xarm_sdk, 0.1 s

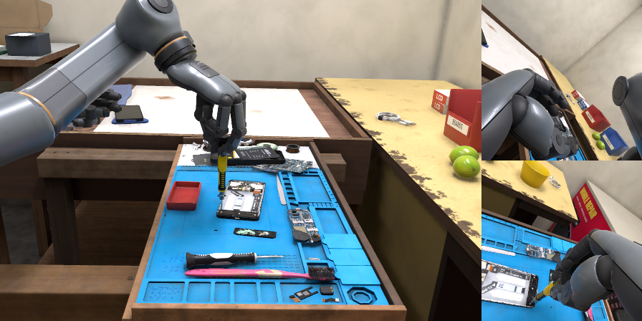R 699 -130 125, 5 -4 -100, 64 -76 7, 4, tips 16 35 124, 24 56 124, 6 54 125, -14 43 56. L 549 23 160, 89 -45 -2, -45 -89 -5, 43, tips 17 -17 124, 26 -76 125, 6 -76 125, -13 -40 67. Camera 451 -746 353, 39 85 -36, 91 -40 3
right.set_servo_cartesian([698.9, -130.2, 125.1, 176.2, -0.8, 40.1])
right.set_gripper_position(32)
right.move_thumb(16.4, 34.9, 123.6)
right.move_index(24.3, 56.1, 124.5)
right.move_middle(5.6, 54.0, 124.5)
right.move_ring(-13.6, 43.4, 56.0)
left.set_servo_cartesian([548.6, 22.9, 159.7, -117.0, -87.1, -89.9])
left.set_gripper_position(380)
left.move_thumb(16.7, -16.9, 123.5)
left.move_index(26.2, -76.4, 125.0)
left.move_middle(5.6, -76.2, 124.8)
left.move_ring(-13.1, -40.3, 66.7)

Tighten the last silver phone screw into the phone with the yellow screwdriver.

right.set_servo_cartesian([698.4, -130.7, 122.9, 175.4, -0.2, 32.2])
right.set_gripper_position(0)
right.move_thumb(17.6, 45.0, 120.2)
right.move_index(24.3, 48.3, 121.7)
right.move_middle(5.6, 48.8, 121.6)
right.move_ring(-13.5, 43.5, 55.9)
left.set_servo_cartesian([548.9, 23.0, 159.4, -117.3, -87.0, -89.7])
left.move_thumb(16.8, -17.0, 123.6)
left.move_index(26.1, -76.5, 124.9)
left.move_middle(5.6, -76.4, 124.8)
left.move_ring(-13.2, -40.4, 66.3)
